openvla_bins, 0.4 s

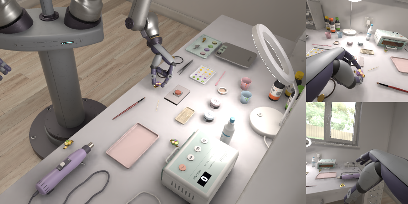R -462 -97 936, 67 64 37, 29 23 -93, 106, tips 16 -12 136, 28 115 137, 6 116 138, -18 116 134. L 25 -78 1199, -28 95 10, -95 -29 11, 3, tips 16 -32 137, 24 -69 138, 5 -33 89, -11 -29 78. Camera 835, 4 -70 -71

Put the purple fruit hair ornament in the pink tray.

128 128 128 128 128 128 255 128 128 128 128 128 128 128 128 128 128 128 128 105 160 71 128 124 125 0 128 128 128 128 128 128 128 128 127 128 128 127
